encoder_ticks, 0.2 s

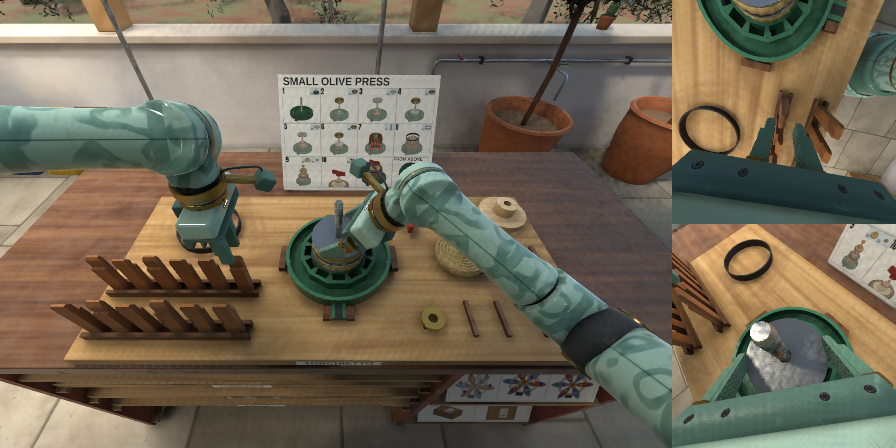R joints 46 22 -47 105 77 -87 19, 502 -8 123, 31 58 -76, 88 -47 0, 101. L joints 106 43 -106 114 121 -94 8, 428 179 167, -1 0 -100, -100 0 1, 26. Torso joints 358. Base. Head 0 48. Camera 138 0 553, 67 0 -74, 0 -100 0
2577,2299,1509,3239,2923,1059,2265,101,3253,2538,839,3343,3430,980,2134,26,358,0,0,2048,2047,2593

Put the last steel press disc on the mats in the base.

2574,2297,1505,3236,2912,1059,2270,110,3252,2538,839,3342,3430,981,2133,26,358,0,0,2048,2048,2593
